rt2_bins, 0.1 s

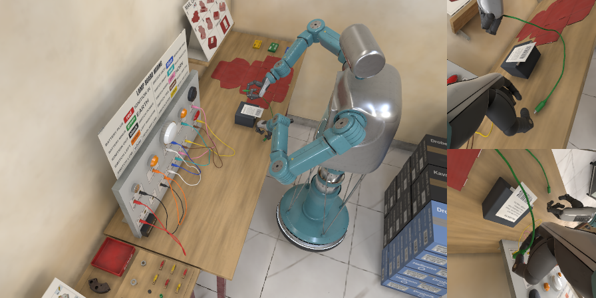R 555 -134 199, 97 16 -18, -24 66 -71, 0, tips 17 35 106, 18 56 109, 6 44 63. L 406 15 49, 0 0 -100, -87 49 0, 12, tips 17 -28 107, 17 -66 108, 7 -44 74. Base. Camera 242 1184 1329, 20 -61 -77, -95 -32 0

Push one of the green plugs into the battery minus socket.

0 128 128 128 128 128 128 255 128 128 128 128 128 128 128 128 128 127 127 124 128 128 132 222 128 128 128 128 128 128 128 128 128 128 128 128
